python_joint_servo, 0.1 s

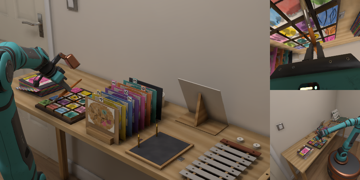R joints -30 -22 132 -38 50 71, 491 130 84, 58 -21 -79, 35 94 1, 12. Camera -798 -1003 817, 79 47 -40, 51 -86 0
arm.servo_j([-0.530, -0.386, 2.309, -0.664, 0.874, 1.236])
arm.gripper.move(0.012)

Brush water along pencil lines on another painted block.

arm.servo_j([-0.501, -0.405, 2.323, -0.655, 0.863, 1.200])
arm.gripper.move(0.000)
